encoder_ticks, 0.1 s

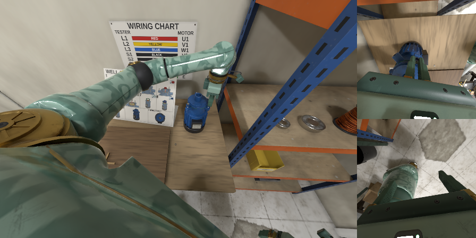R joints -10 43 -19 127 69 -114 81, 258 -288 -13, 0 -1 -100, -12 -99 1, 110. L joints 81 28 -71 80 119 -124 19, 548 171 212, 0 0 -100, -95 -30 0, 9. Torso joints 362. Base. Head 36 50. Camera 120 45 594, 52 38 -77, 59 -81 0
1930,2534,1834,3492,2832,755,2968,110,2975,2371,1243,2959,3399,637,2263,9,362,0,0,2048,2459,2617

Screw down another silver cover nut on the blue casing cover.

1929,2534,1835,3492,2832,756,2968,110,2946,2363,1289,2967,3395,590,1967,0,362,0,0,2048,2459,2617
